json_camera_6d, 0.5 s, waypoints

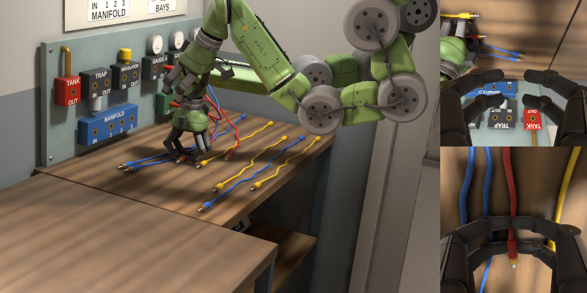R -88 38 1696, -9 94 33, 90 22 -38, 0, tips 19 -9 130, 18 6 130, -18 9 128, -18 -14 129. L -99 -115 1490, -45 76 47, -45 26 -86, 23, tips 19 19 131, 18 -19 131, -18 -20 131, -18 20 131. Base. Camera 589, 9 -94 -32
{"right": {"position": [-0.088, 0.038, 1.696], "rotation": [0.431, -0.258, 0.865, 0.898, 0.220, -0.382], "gripper": 0.000, "thumb": [0.019, -0.009, 0.130], "index": [0.018, 0.006, 0.130], "middle": [-0.018, 0.009, 0.128], "ring": [-0.018, -0.014, 0.129]}, "left": {"position": [-0.099, -0.115, 1.490], "rotation": [0.770, 0.597, -0.226, -0.450, 0.256, -0.856], "gripper": 0.023, "thumb": [0.019, 0.019, 0.131], "index": [0.018, -0.019, 0.131], "middle": [-0.018, -0.020, 0.131], "ring": [-0.018, 0.020, 0.131]}, "base": [0.000, 0.000, 0.000]}

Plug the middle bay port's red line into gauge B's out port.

{"right": {"position": [-0.075, -0.039, 1.696], "rotation": [0.513, -0.240, 0.824, 0.855, 0.226, -0.467], "gripper": 0.000, "thumb": [0.018, 0.010, 0.116], "index": [0.018, -0.022, 0.105], "middle": [-0.018, -0.016, 0.108], "ring": [-0.018, 0.014, 0.109]}, "left": {"position": [-0.099, -0.115, 1.490], "rotation": [0.769, 0.597, -0.226, -0.450, 0.256, -0.856], "gripper": 0.023, "thumb": [0.018, 0.020, 0.131], "index": [0.018, -0.020, 0.131], "middle": [-0.018, -0.020, 0.131], "ring": [-0.018, 0.020, 0.131]}, "base": [0.000, 0.000, 0.000]}
